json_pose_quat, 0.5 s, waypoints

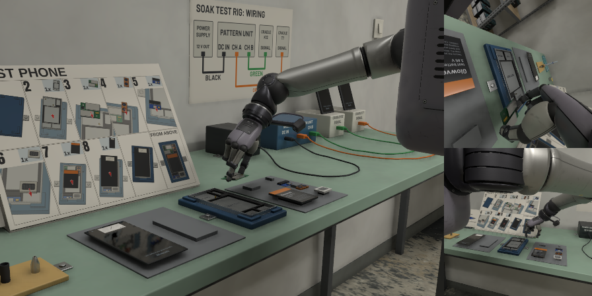R 539 -106 48, 25 10 -96, -32 95 1, 27, tips 12 12 104, 13 67 106, 5 38 54, -9 35 48. Base. Camera -155 598 310, 71 -68 -21, -69 -73 2
{"arm": {"position": [0.539, -0.106, 0.048], "rotation": [0.134, -0.160, 0.978, 0.028], "gripper": 0.027, "thumb": [0.012, 0.012, 0.104], "index": [0.013, 0.067, 0.106], "middle": [0.005, 0.038, 0.054], "ring": [-0.009, 0.035, 0.048]}, "base": [0.000, 0.000, 0.000]}

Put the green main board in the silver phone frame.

{"arm": {"position": [0.533, -0.019, 0.043], "rotation": [0.046, -0.140, 0.989, 0.006], "gripper": 0.012, "thumb": [0.013, 0.020, 0.104], "index": [0.013, 0.060, 0.105]}}
